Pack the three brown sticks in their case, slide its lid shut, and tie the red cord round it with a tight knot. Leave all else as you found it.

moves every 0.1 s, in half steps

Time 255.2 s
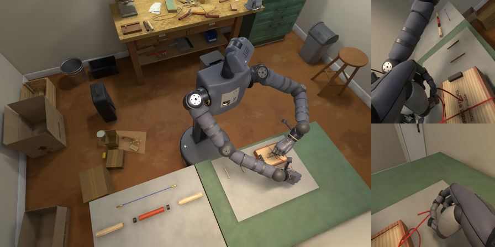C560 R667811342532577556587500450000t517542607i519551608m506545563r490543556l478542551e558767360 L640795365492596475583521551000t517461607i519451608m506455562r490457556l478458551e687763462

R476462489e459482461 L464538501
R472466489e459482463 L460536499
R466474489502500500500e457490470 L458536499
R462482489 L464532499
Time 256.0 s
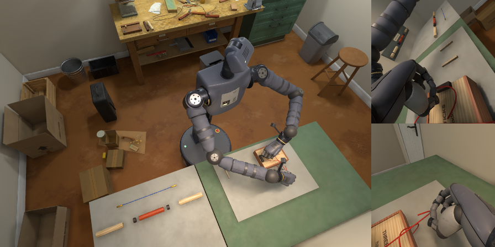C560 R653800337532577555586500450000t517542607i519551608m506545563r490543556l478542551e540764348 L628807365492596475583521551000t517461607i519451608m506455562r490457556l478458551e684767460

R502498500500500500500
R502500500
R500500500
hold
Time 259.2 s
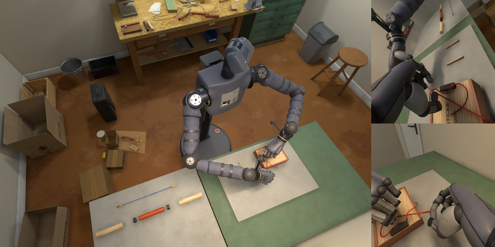C560 R622798339532577555586500450000t517542607i519551608m506545563r490543556l478542551e507767343 L630802365495597477575519563011t517471607i517435608m507456574r490460566l479461559e686765461

R474500511 L514500504508464502500i500501500
R474500511 L514502504510464500500t501498498i501505498m500500499r500500499
R476500511 L514502504510466500500t501499500i499500500m499500500r500500501
R480500509 L514504504508466500500
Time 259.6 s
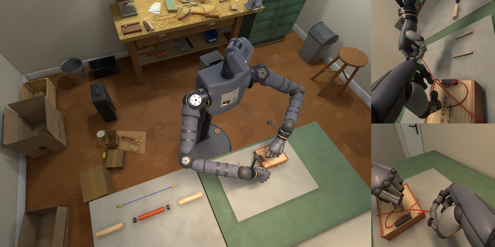C560 R616798341532577555586500450000t517542607i519551608m506545563r490543556l478542551e501767344 L633802366500599483556514582007t518469605i518439607m506456573r490460565l479461559e686765463

L516504503508464502500m500500501r500500501
L514504504508464502500i500499500
L514506504508464502500
L514508504508464502500
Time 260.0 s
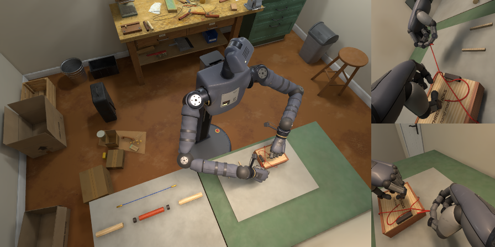C560 R615798342532577555586500450000t517542607i519551608m506545563r490543556l478542551e500767344 L637803367503599489532509594009t518470606i518436608m506456574r490460566l479461559e685767463

L514508504508466504500
L514510504508466504500
L514512504508464504500
L514510504508464504500
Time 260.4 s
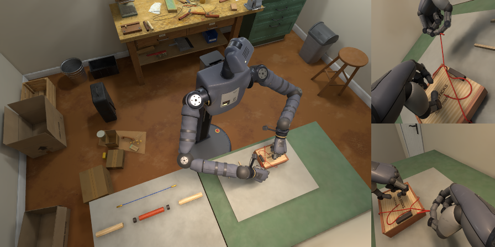C560 R615798342532577556586500450000t517542607i519551608m506545563r490543556l478542551e500767344 L640805368502600496505504600009t518470606i518436608m506456574r490460566l479461559e683770462

L514510502506466504500
L510508502504474504500
L504504502502486502500
hold
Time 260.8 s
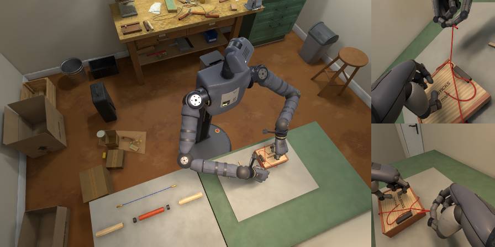C560 R615798342532577556586500450000t517542607i519551608m506545563r490543556l478542551e500767344 L642807369500600499486500599009t518470606i518436608m506456574r490460566l479461559e682772461

hold
hold
hold
R498500500
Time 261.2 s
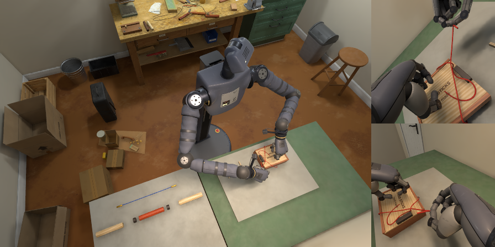C560 R615798342532577556586500450000t517542607i519551608m506545563r490543556l478542551e500767344 L642807369500600500486500599009t518470606i518436608m506456574r490460566l479461559e682772460

L498498500
hold
hold
hold
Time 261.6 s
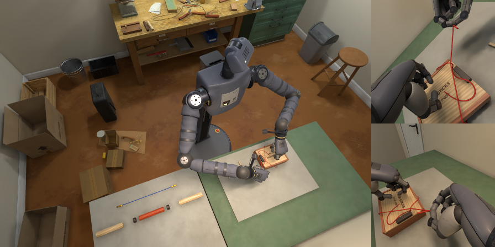C560 R615798342532577555586500450000t517542607i519551608m506545563r490543556l478542551e500767344 L642807369500600499486500599009t518470606i518436608m506456574r490460566l479461559e682772460

L496508504500516500500
L492516508500532500500e511482516
L492518508500536500500
L494516508500536500500
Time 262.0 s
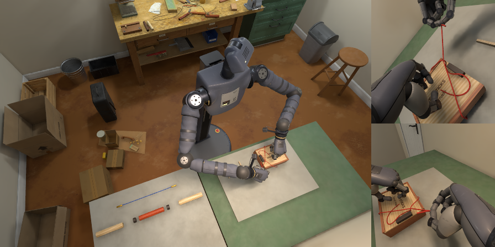C560 R615798342532577555586500450000t517542607i519551608m506545563r490543556l478542551e500767344 L640810370500600500504500600009t518470606i518436608m506456574r490460566l479461559e684769463

L492518508500536500500
L492518506500536500500
L492518506500536500500
L492520506500534500500
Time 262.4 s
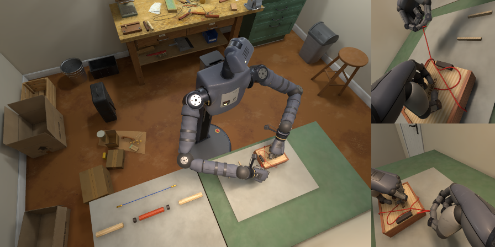C560 R615798342532577556586500450000t517542607i519551608m506545563r490543556l478542551e500767344 L639813371500600500531500595009t518470606i518436608m506456574r490460566l479461559e685768465

L494526506500524500500
L498528504500512500500
L498518502
hold
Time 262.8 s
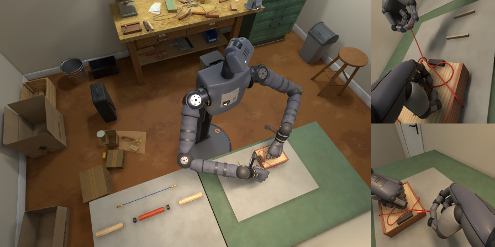C560 R615798342532577555586500450000t517542607i519551608m506545563r490543556l478542551e500767344 L638818372500600500542500591008t518469606i518436607m506456574r490460566l479461559e684768465

Lt499496501i500504501
hold
Li501504501
Lt500498500i500505500
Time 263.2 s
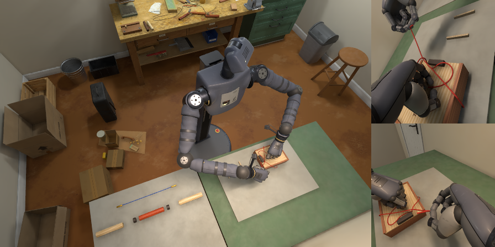C560 R615798342532577555586500450000t517542607i519551608m506545563r490543556l478542551e500767344 L638818372500600500542500591003t517466606i518440608m506456574r490460566l479461559e684768465

Li500505500
Lt500498500i500505500
Li500504500
Lt500498500i500504500
Lt500497500i500504500
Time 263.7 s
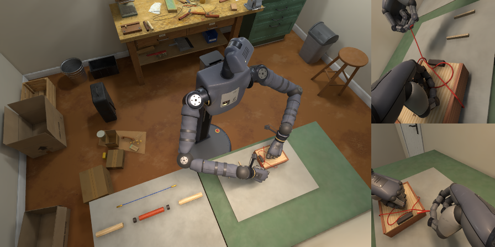C560 R615798342532577555586500450000t517542607i519551608m506545563r490543556l478542551e500767344 L638818372500600499542500591000t517463606i519446607m506456574r490460566l479461559e684768465

hold
Lt500497501
Lt500497501i500504500
Lt500496501
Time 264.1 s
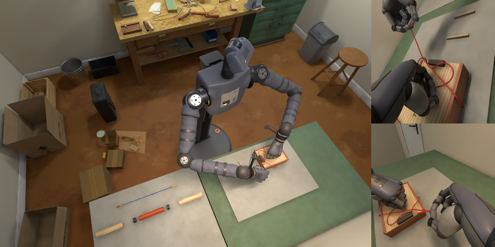C560 R615798342532577555586500450000t517542607i519551608m506545563r490543556l478542551e500767344 L638818372500600499542501591000t517461607i519448608m506456574r490460566l479461559e684768465

Lt500496500
L502508502502500500500t501497498i501504498r500500499
Lt502489493i503511493m500500497r500500497l500500498
Lt503482487i504517487
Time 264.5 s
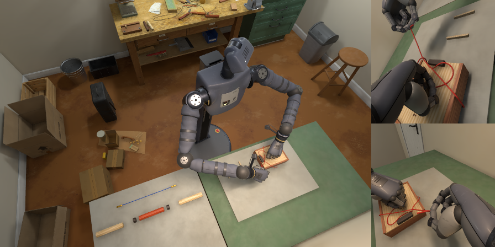C560 R615798342532577555586500450000t517542607i519551608m506545563r490543556l478542551e500767344 L638818372500600500543500590000t517460607i519449608m506456574r490460565l479461559e685768465

Lt503479485i504519485m500500497r500500497l501500497
Li504518486m500500497r500500497
Lm500500497r500500497l501499498
Lm500500497r500500497l500500498
Lm500500497r500500497l500500498
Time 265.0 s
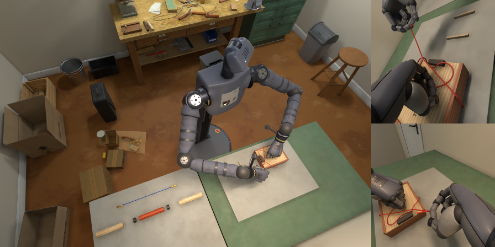C560 R615798342532577555586500450000t517542607i519551608m506545563r490543556l478542551e500767344 L638818372500600500543500590000t518460606i519449607m507456568r490460561l479460555e685768465

Lm500500497l500500498
R502498500 L500502502m500500497r500499497l500499498
R510486506 L496480500m500500497l500499498
R520472511 L494454498m500500497l500499498
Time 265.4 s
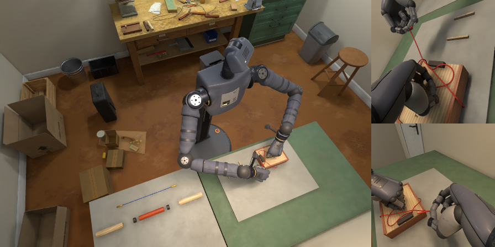C560 R616796343532577556586500450000t517542607i519551608m506545563r490543556l478542551e501766344 L637815372500600500543500590000t518460607i519449608m507456565r490459558l478459552e685768465

R527464515 L494438498500496500500m500499498r500499499
R529466515 L496440502500492500500r500499499l500499499
R536474509 L504450510500480500500m500499499
R544484500 L515460515500468500500r499499499
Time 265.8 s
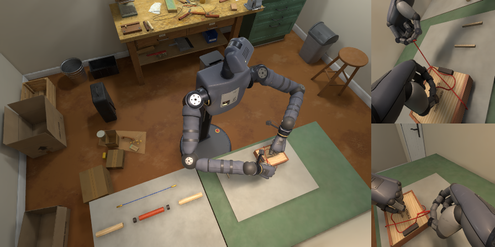C560 R624790345532577556587500450000t517542607i519551608m506545563r490543556l478542551e507764342 L638803373500600500532500595000t518460607i519449608m507455563r490458557l478458551e686764464

R548492498 L519470519500464500500r499499499
R548496496 L521474521500464500500
R546500492498500500500e548490498 L521476523500462500500r500499499
R544502490498498500500 L523476523500464500500
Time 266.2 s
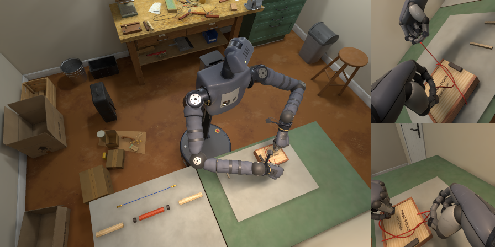C560 R633789344532577555587500450000t517542607i519551608m506545563r490543556l478542551e517763342 L642798377500600500508500600000t518460607i519449608m507455563r490458556l478458551e688762468

R538508487496494502500 L533484529500468500500
R532516487492492502500 L545492534500474500500
R529518485492490502500 L555502538502484500500
R527520485492490504500 L557508540502492500500
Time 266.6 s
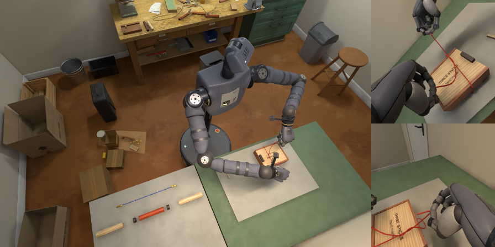C560 R641793340526580554590500456000t517542607i519551608m506545563r490543556l478542551e527762343 L653796385500600500488500599000t518460607i519449608m507455563r490457556l478458551e689757478

R525518483490490504500 L557512540500494500500
R525518485490490502500 L557512538500494500500
R525520485492490502500 L557512538500492500500
R523518485494490504500 L557512538500492500500
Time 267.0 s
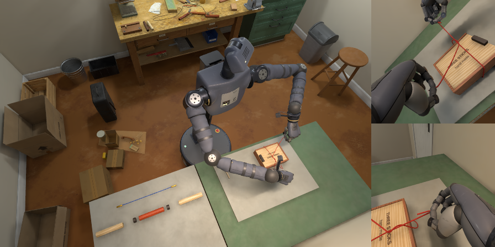C560 R646797337520584551593500464000t517542607i519551608m506545563r490543556l478542551e537761345 L665799394500600500483500599000t518460607i519449608m507455563r490457556l478458551e689747492

R514510490496494502500 L559512540500494500500
R502504496496496500500 L555512536500494500500
R476512503492490500500 L537516525500492500500
R454524506488480502500 L520522511500488500500
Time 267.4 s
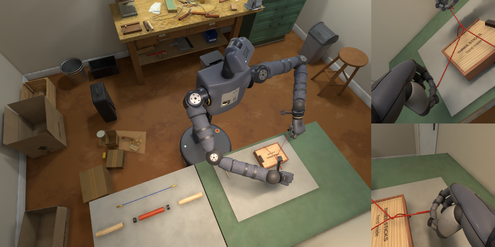C560 R646799337517586549595499469000t517542607i519551608m506545563r490543556l478542551e539761346 L675801400499600500478500598000t518460607i519449608m507455563r490457556l478458551e687738501

R444532506486474504500 L512524504500488498500
R446532510484472503500 L512526502500488498500
R449532516484472503500 L514526504500488500500
R449530518484472503500 L514526504500488500500
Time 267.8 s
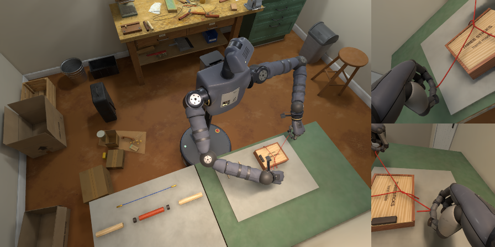C560 R632807339504592539600499491000t517542607i519551608m506545563r490543556l478542551e531764345 L678808401500600500468500595000t518460607i519449608m507455563r490457556l478458551e687739501

R449530522486472502500e464506493 L512524504500488500500
R451530526486472500500 L510524504500488500500
R453528528484472499500 L512524504500488500500
R457528528486474500500 L512524504500488500500
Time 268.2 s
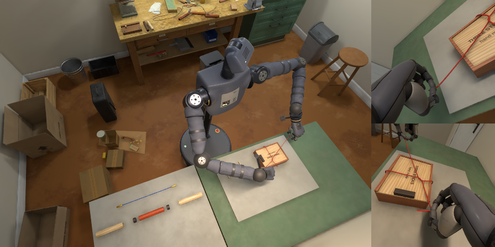C560 R621814344497596528599499512000t517542607i519551608m506545563r490543556l478542551e523766344 L681813402500600500460500592000t518460607i519449608m507455563r490457556l478458551e687741500

R475518519492484500500 L508514504
L502504502
R498500500
hold
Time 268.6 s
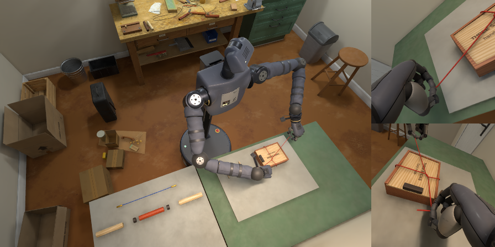C560 R619815345496597525599500517000t517542607i519551608m506545563r490543556l478542551e520767344 L682814402500600500458500591000t518460607i519449608m507455563r490457556l478458551e687742500

hold
hold
L500500500
hold
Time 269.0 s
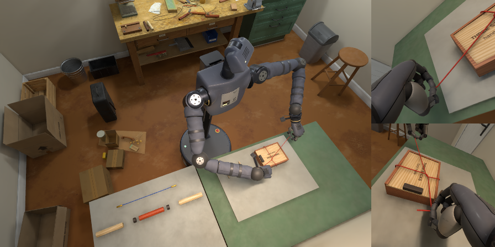C560 R619815345496597526599500516000t517542607i519551608m506545563r490543556l478542551e520767344 L682814402500600500458500591000t518460607i519449608m507455563r490457556l478458551e687742500

hold
hold
R496500496 L504500504
R494500494 L506500508
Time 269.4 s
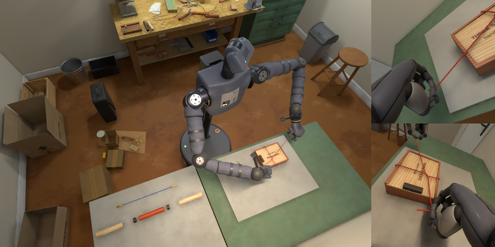C560 R618815345496597526599500516000t517542607i519551608m506545563r490543556l478542551e520767344 L682814402500600500458500591000t518460607i519449608m507455563r490457556l478458551e687742500

R490500492 L508500510
R490500492 L508500508
R490500490 L508500508
R492500492 L508500508
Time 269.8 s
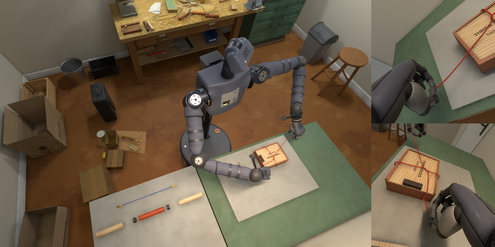C560 R616815343496597526599500516000t517542607i520551608m506545563r490543556l478542551e519767344 L684814404500600500458500591000t518460607i519449608m507455563r490457556l478458551e687739502

R496500496t503514490i503487491m500500501r500499501 L506500506
Rm500500502l501499501
R500498500t503515490r500499502
Rt502512491i502489492m500501498r499501499l500501499
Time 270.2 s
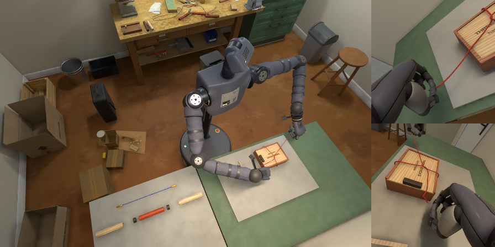C560 R616815343496597526599500516000t517542607i519551608m506545564r490542557l479541552e518767344 L685814405500600500458500591000t518460607i519449608m507455563r490457556l478458551e687739502

Rt502508494i502493495r499501498l500501498
Rt501504496i501496497
Rt501501498i501500499m500501497r500501498l500501498
Ri501501499m500499501r500500501l500500501
